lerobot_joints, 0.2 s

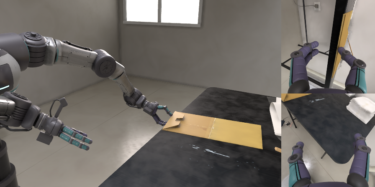R joints 98 7 61 124 14 67 0, 311 87 122, 68 54 -50, 72 -63 30, 83, tips 0 -50 96, 8 49 97, -8 49 97. L joints 65 62 12 45 108 -63 37, 317 541 -11, 93 5 -37, 37 2 93, 33, tips 0 23 96, 8 -22 97, -8 -21 97. Torso joints 262. Camera 694 -286 428, -49 80 -34, 85 52 0
{"right_j1.pos": 97.9, "right_j2.pos": 6.9, "right_j3.pos": 61.2, "right_j4.pos": 123.5, "right_j5.pos": 14.2, "right_j6.pos": 67.5, "right_j7.pos": -0.3, "right_grip.pos": 100, "right_thumb_x.pos": 0.0, "right_thumb_y.pos": -49.5, "right_thumb_z.pos": 95.8, "right_index_x.pos": 7.6, "right_index_y.pos": 49.0, "right_index_z.pos": 96.9, "right_middle_x.pos": -7.6, "right_middle_y.pos": 49.0, "right_middle_z.pos": 96.9, "left_j1.pos": 65.4, "left_j2.pos": 61.6, "left_j3.pos": 11.7, "left_j4.pos": 45.3, "left_j5.pos": 108.4, "left_j6.pos": -62.7, "left_j7.pos": 37.3, "left_grip.pos": 40, "left_thumb_x.pos": 0.0, "left_thumb_y.pos": 22.7, "left_thumb_z.pos": 96.0, "left_index_x.pos": 7.6, "left_index_y.pos": -21.5, "left_index_z.pos": 97.3, "left_middle_x.pos": -7.6, "left_middle_y.pos": -21.5, "left_middle_z.pos": 96.8, "t1.pos": 262.3}

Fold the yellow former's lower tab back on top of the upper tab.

{"right_j1.pos": 97.9, "right_j2.pos": 6.9, "right_j3.pos": 61.2, "right_j4.pos": 123.5, "right_j5.pos": 14.2, "right_j6.pos": 67.5, "right_j7.pos": -0.3, "right_grip.pos": 100, "right_thumb_x.pos": 0.0, "right_thumb_y.pos": -49.5, "right_thumb_z.pos": 95.7, "right_index_x.pos": 7.6, "right_index_y.pos": 49.0, "right_index_z.pos": 96.9, "right_middle_x.pos": -7.6, "right_middle_y.pos": 49.0, "right_middle_z.pos": 96.9, "left_j1.pos": 61.3, "left_j2.pos": 58.5, "left_j3.pos": 13.2, "left_j4.pos": 37.7, "left_j5.pos": 109.3, "left_j6.pos": -60.5, "left_j7.pos": 42.4, "left_grip.pos": 39, "left_thumb_x.pos": 0.0, "left_thumb_y.pos": 22.5, "left_thumb_z.pos": 96.0, "left_index_x.pos": 7.6, "left_index_y.pos": -21.7, "left_index_z.pos": 97.3, "left_middle_x.pos": -7.6, "left_middle_y.pos": -21.7, "left_middle_z.pos": 96.8, "t1.pos": 262.3}
